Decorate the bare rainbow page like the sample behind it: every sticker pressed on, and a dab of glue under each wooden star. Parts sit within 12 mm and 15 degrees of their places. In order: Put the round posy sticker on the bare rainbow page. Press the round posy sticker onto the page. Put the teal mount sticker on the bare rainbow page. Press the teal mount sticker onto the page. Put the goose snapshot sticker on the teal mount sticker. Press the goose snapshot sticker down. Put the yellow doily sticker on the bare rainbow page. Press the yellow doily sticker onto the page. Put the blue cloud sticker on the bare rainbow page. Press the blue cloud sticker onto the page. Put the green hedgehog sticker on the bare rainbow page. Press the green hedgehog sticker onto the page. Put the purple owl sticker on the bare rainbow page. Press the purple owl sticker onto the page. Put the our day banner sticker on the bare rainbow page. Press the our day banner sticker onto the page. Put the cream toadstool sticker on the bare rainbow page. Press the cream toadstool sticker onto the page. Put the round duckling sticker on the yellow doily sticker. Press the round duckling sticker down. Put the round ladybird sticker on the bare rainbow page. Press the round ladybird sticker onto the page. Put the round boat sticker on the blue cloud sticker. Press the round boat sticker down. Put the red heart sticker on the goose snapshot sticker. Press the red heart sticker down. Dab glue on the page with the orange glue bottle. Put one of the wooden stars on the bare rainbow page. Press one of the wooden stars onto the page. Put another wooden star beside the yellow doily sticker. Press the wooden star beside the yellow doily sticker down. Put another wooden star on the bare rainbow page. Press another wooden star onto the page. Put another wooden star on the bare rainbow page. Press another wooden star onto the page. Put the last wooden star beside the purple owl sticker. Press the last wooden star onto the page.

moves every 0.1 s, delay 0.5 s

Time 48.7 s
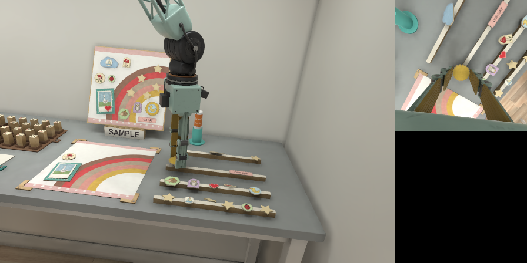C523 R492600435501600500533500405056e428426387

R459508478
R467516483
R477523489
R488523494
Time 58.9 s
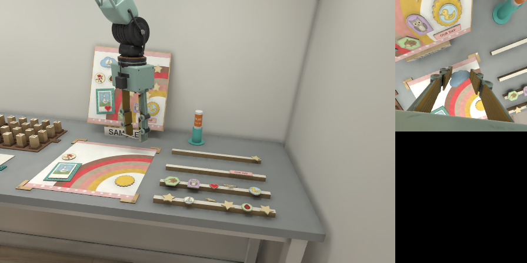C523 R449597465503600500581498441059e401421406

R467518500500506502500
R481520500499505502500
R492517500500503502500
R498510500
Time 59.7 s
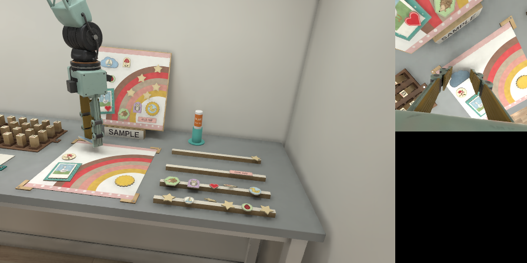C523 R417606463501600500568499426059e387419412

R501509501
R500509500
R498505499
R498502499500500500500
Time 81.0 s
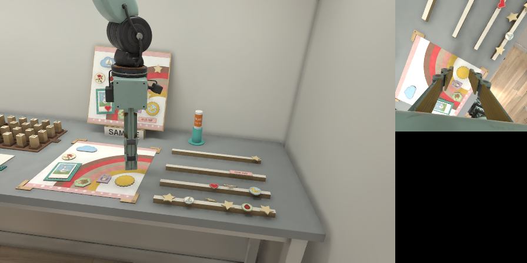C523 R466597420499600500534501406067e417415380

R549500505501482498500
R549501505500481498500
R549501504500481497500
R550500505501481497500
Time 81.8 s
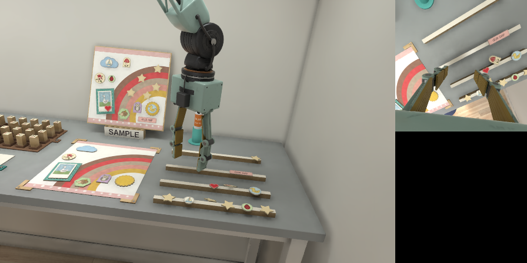C523 R509597426498600499580501440088e438433381

R541505505500483497500
R530508503500485497500
R516511504501491497500
R505512504
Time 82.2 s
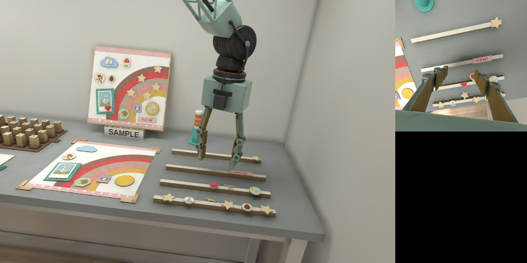C523 R530596429498600500594502467088e450445382

R500507503
hold
hold
hold
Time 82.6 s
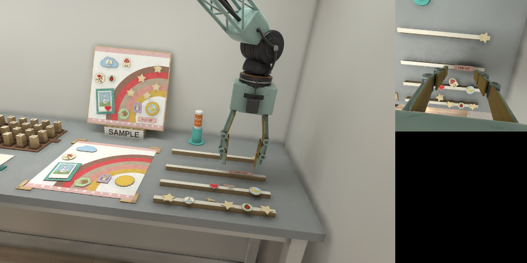C523 R546599431498600499600502491088e457456383

R500507500
R500512500
R500513500
R500508500500500500500
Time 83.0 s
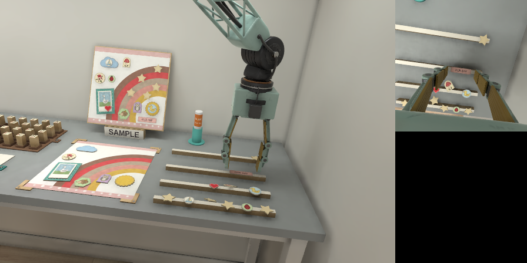C523 R546601432500600500600500491088e457456383

R500506501
R500505501
R500502500
hold
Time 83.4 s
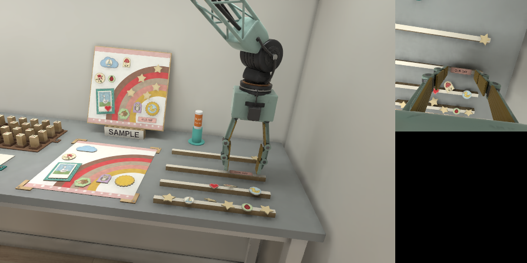C523 R546605432500600500600500491088e458458384

R500502500500500500481
hold
hold
hold
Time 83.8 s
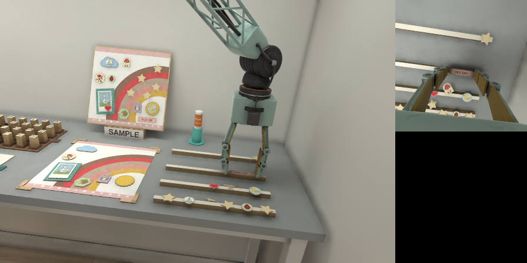C523 R546607432500600500600500491088e458459384

hold
hold
R500503500500500500494
hold
hold
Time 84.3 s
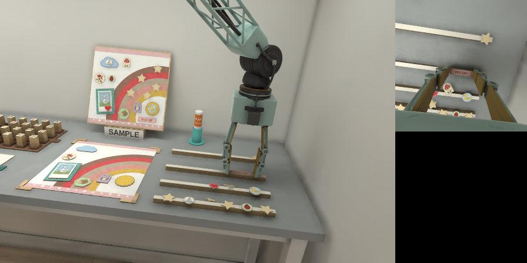C523 R546606432500600500600500491073e458459384

R500494499
R499486499
R490478497
R480479495
R466484492
R456492489
R451497487
R451499487
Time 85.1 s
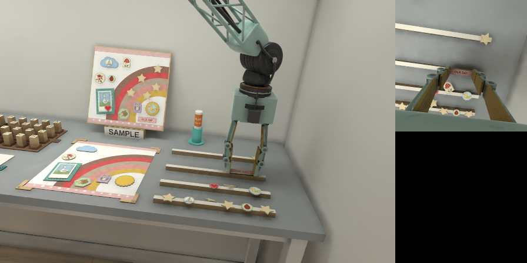C523 R545602432500600500600500491073e456455383

R451499488
R451500488
R451500488
R451500487
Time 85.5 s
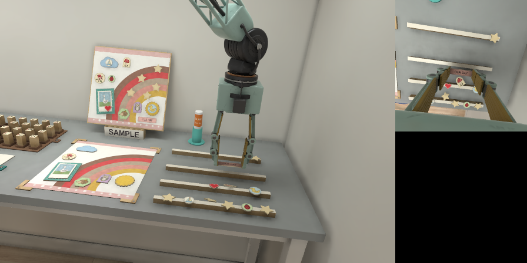C523 R530597427502600501600498491073e445439380

R451500487
R451500488
R451500488
R452500488
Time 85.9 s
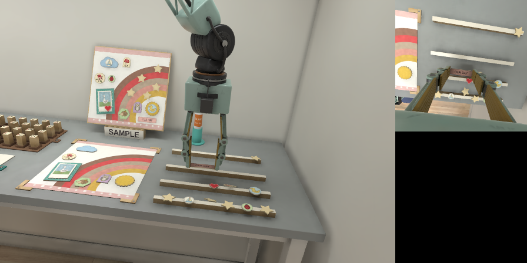C523 R508597421502600501600498491073e434427378

R452500488
R451501488
R452504488
R455510488
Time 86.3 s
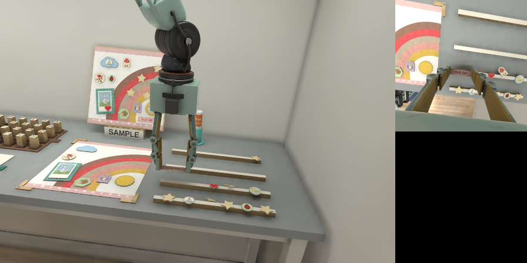C523 R487597415502600501600498491073e424417375

R465519491
R477525494
R489524497
R496517499
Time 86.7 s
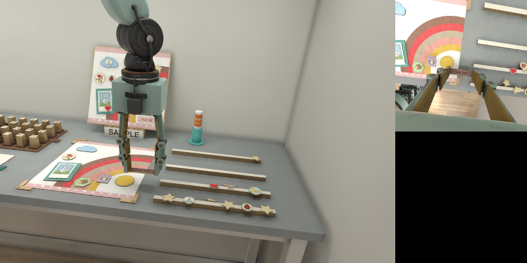C523 R465597409502600501600498491073e414410374

R499511500
R500506500500500500510
R500502500500500500508
hold
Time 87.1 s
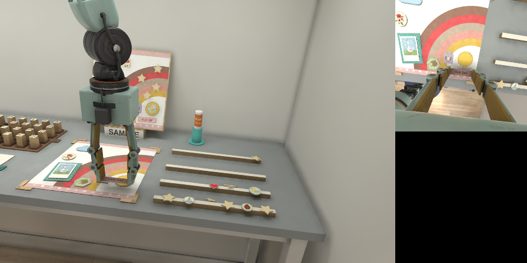C523 R452606405501600500600499491073e416413378

hold
hold
hold
R500496500
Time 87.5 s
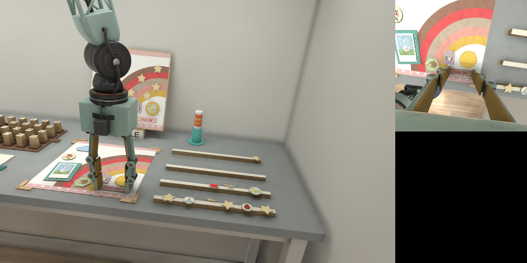C523 R452610405500600500600500491073e418415380

R500493500500500500462
hold
R500499500
hold
hold
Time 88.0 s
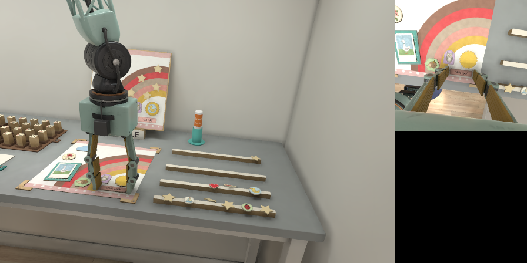C523 R452610405500600500600500491081e418415379

hold
R500501500
R500505500
R500509500
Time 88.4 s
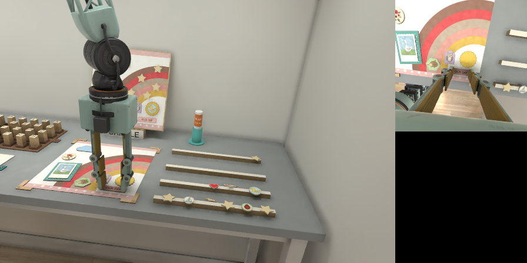C523 R452608405500600500600500491043e417414379

R500507500
R500507500
hold
hold
R500498500
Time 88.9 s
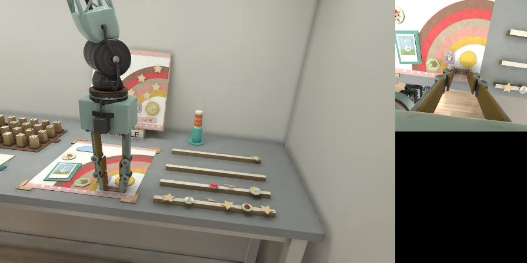C523 R452609405500600500600500491044e418415379

R501487500
R505476500
R512470501500500499514
R527475503500501499500
R540482505
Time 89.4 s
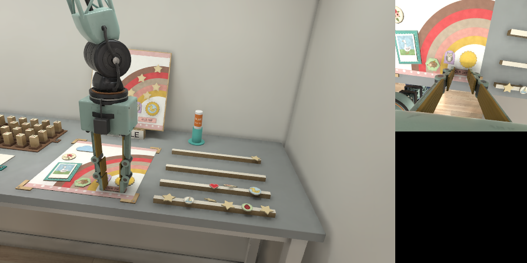C523 R452609405500600500600500491043e417414379

R548492506500501500500
R550498506500502499500
R551501505
R551501506500501498500
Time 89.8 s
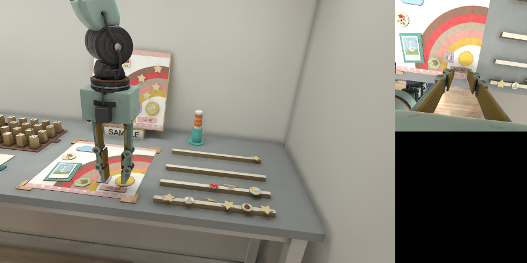C523 R455599405501600500600499491045e412408373

R551500505
R551500506500502497500
R551501505
R550501505500501497500
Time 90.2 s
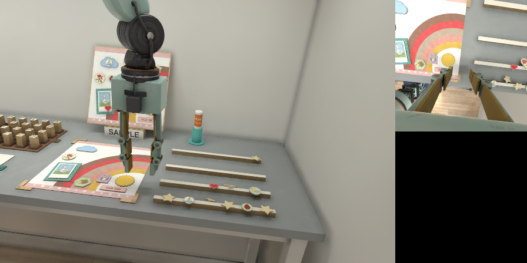C523 R476595408500600500599500489057e421414372

R551501505500501497500
R551501506500502497500
R551502506
R549504506500501497500
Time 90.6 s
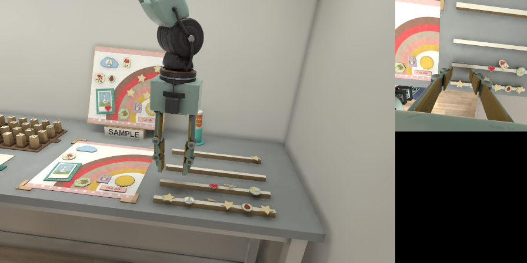C523 R498595412501600499599499487057e432422373

R539508504
R528513503501501497500
R515514503
R506513503
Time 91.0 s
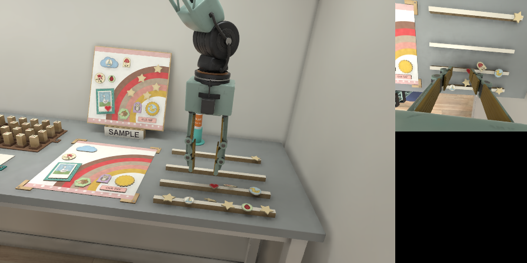C523 R520595415501600499599499485057e443433374

R501508502
hold
hold
hold
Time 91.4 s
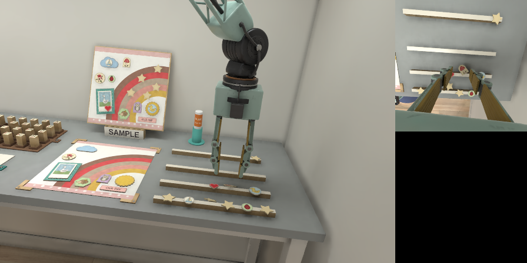C523 R535599417502600499599498483057e450442376

R500508501
R500515501
R500517500
R500511500
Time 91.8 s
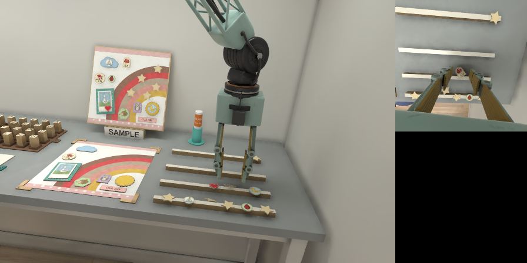C523 R536602417504600499599496483057e451443376

R500507500
R500505500
R500502499
R500501499
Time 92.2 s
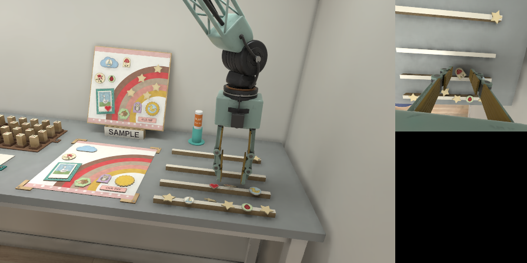C523 R536606418504600499599496483057e452446377

R500500499500500500480
hold
hold
hold
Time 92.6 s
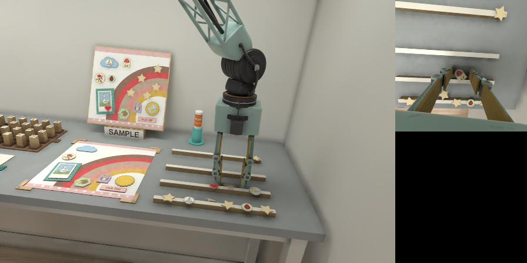C523 R536609418504600500599496483057e453447377

hold
hold
hold
R500500500500500500494
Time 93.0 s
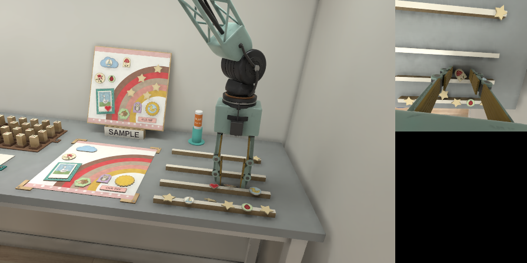C523 R536609417504600500599496483051e453447377

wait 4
R500488500
R498475501
R490470504500502500500
R481476509500505500500
R469485515500507501500
R458492520500507502500
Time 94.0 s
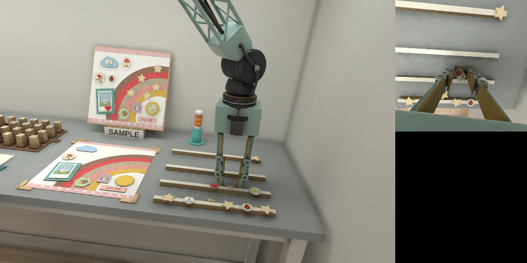C523 R536609417504600499599496483042e452446377

R454498523500507502500
R453499522500508502500
R454500522500508502500
R453500522500508502500
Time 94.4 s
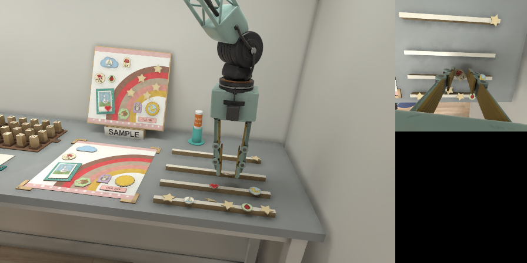C523 R530597420505600500597495478042e444436377

R453500523500508502500
R453500522501507502500
R454501522501507503500
R454500522501508503500
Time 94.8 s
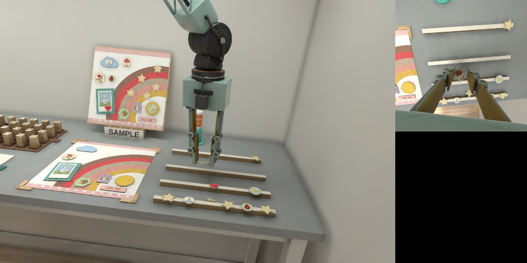C523 R509596429505600500594495467042e433429383

R454500523500508503500
R453500522500508502500
R453500522501508502500
R453500522501508502500
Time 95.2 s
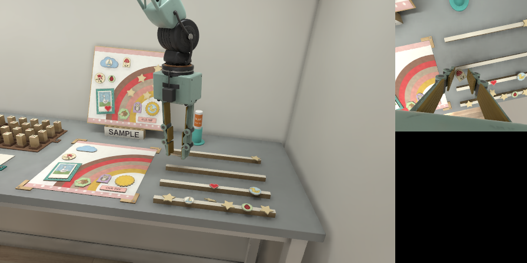C523 R488596438504600499590496456042e422423389

R454501522501507502500
R454501523501507502500
R454501523501508502500
R456504522501508503500
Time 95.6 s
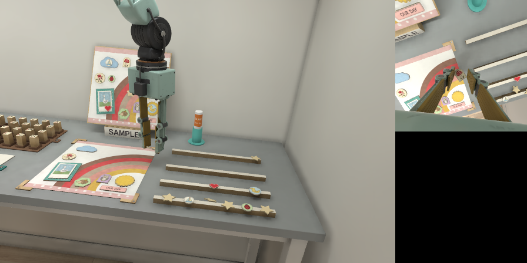C523 R468596447503600499583497445042e411419396

R464512517500507503500
R475519512501506502500
R488522507501504502500
R496518502501503502500
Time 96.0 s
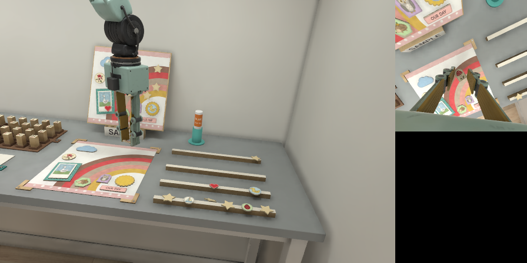C523 R447596456503600500576498436042e399417402

R501511500
R501503500
hold
hold
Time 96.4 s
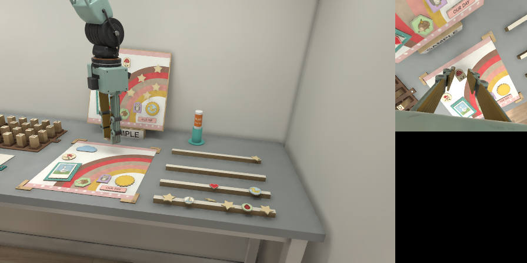C523 R432602462501600499569499428042e395420409

R501505500
R501509500
R500509500
R499505499
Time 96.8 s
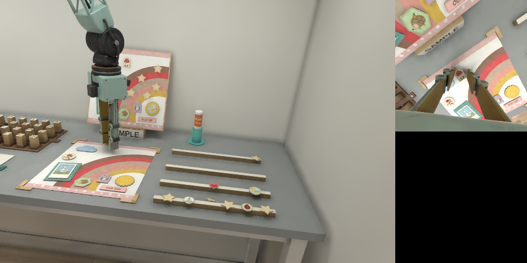C523 R432606462500600500568500427042e397422410

R499503499
R499503499500500500510
R499502499499500500508
hold
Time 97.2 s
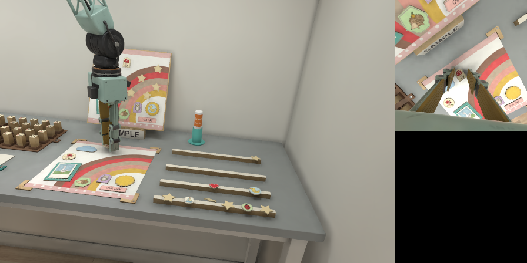C523 R432608463500600500568500427042e398424411

hold
hold
hold
hold
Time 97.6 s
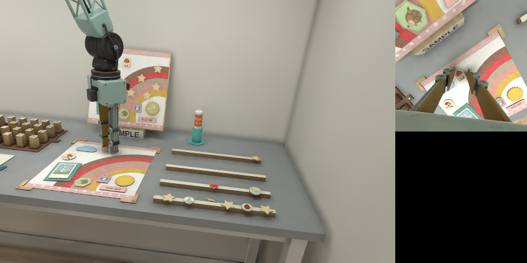C523 R432610462500600501568500427042e398424412

hold
R500497500
R499494500
R497495498
R495499496
R496501497
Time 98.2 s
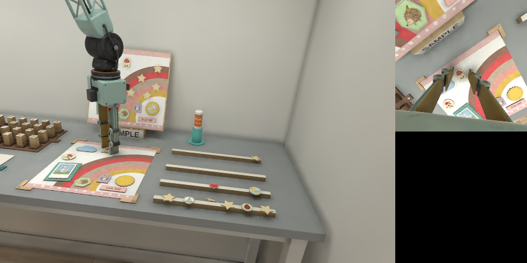C523 R432610462500600500568500427050e398424412

R498500499
hold
R500500500500500500463
hold
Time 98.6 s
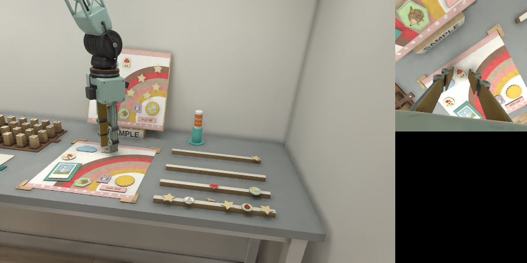C523 R431608461500600500568500427050e397422411

hold
hold
hold
hold
R500501500
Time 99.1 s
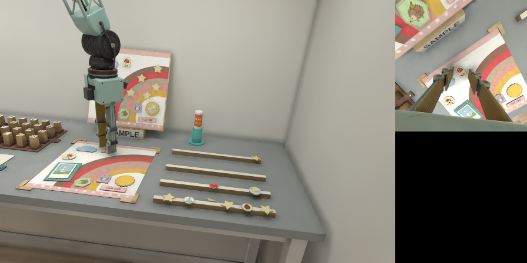C523 R430608461500600500568500427048e396422411

R500506500
R500511500
R500509500
hold
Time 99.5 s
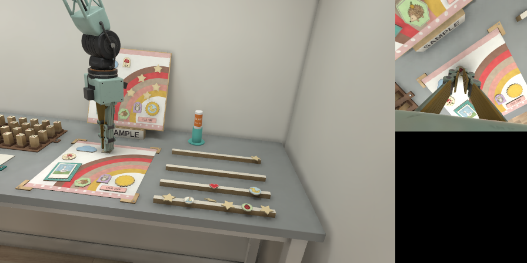C523 R430608461500600500568500427013e397422411

hold
R500498500
R501487499500501500500
R507475496500503500500
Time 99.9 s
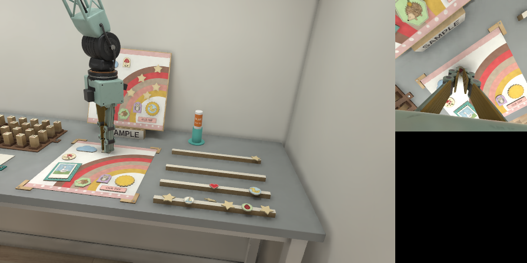C523 R430610461500600500568500427013e397423412

R515470493500506500537
R530477487500508500500
R543486481500509500500
R550494476500510501500
R551498476500510500500
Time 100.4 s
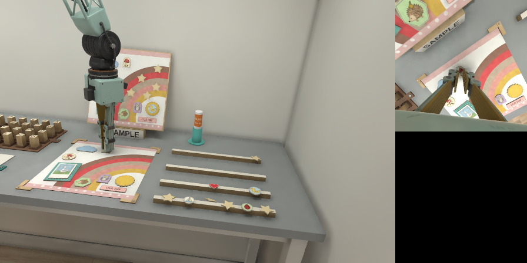C523 R431606460500600500567500426013e396420408

R550500476499509499500
R550500477499509499500
R551501477499510499500
R551501476499510498500
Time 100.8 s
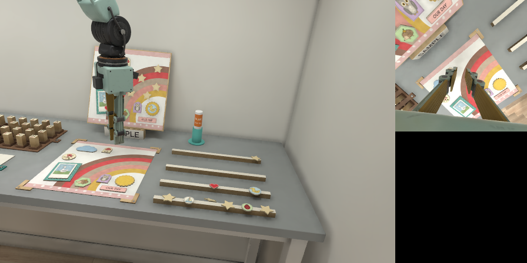C523 R446597454500600500558500418043e404417399

R550500477500510498500
R550500476500509498500
R551501476499509498500
R550500477499510498500
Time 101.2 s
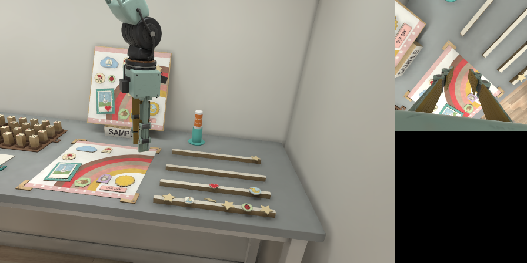C523 R468597445498600500545501411050e417421392

R550500477499510498500
R551501477499510498500
R551501477500510498500
R550501477500509498500
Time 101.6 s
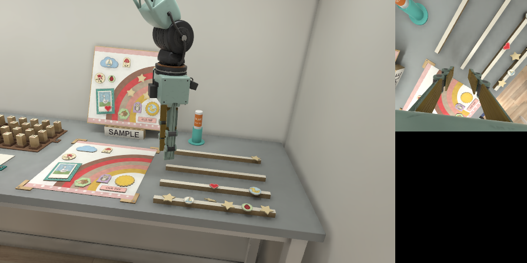C523 R491597435498600501531501405050e429427386

R550500476500509498500
R551501477499510498500
R551501477499510498500
R549502478500509498500
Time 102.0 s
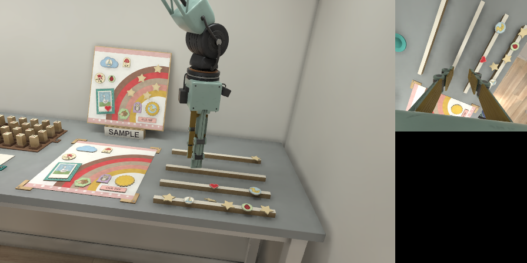C523 R513597425498600500516500401050e441434379

R540506481500508498500
R530510487500506498500
R518513494
R508512498
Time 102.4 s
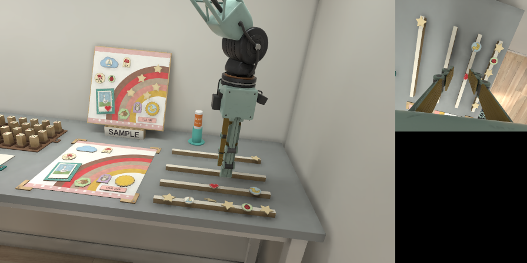C523 R536597416498600500501500400050e453444373

R502507501
R500502501
hold
hold
